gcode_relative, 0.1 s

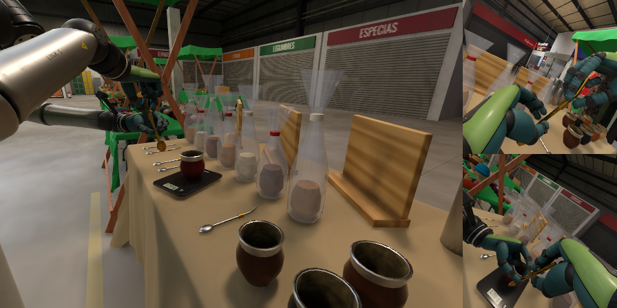R 356 262 300, 6 40 -92, 22 89 40, 6, tips 15 34 124, 23 54 125, 6 58 125, -10 40 63, -21 39 56. L 357 298 233, 63 -72 -28, -77 -53 -35, 9, tips 16 -35 123, 23 -59 124, 6 -58 124, -10 -43 56, -22 -42 51. Camera 642 -323 371, -9 95 -31, 100 10 1

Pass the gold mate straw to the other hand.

T1 G91 G1 X0.0 Y0.0 Z0.0 A0.0 B0.0 C0.0 S0.0
T1 M100 (ring) 0.1 0.1 -1.2
T1 M100 (little) -0.5 0.1 -1.7
T2 G91 G1 X0.0 Y0.0 Z0.0 A0.0 B0.0 C0.0 S0.2
T2 M100 (thumb) -0.7 2.1 0.6
T2 M100 (index) 0.5 -1.1 0.1
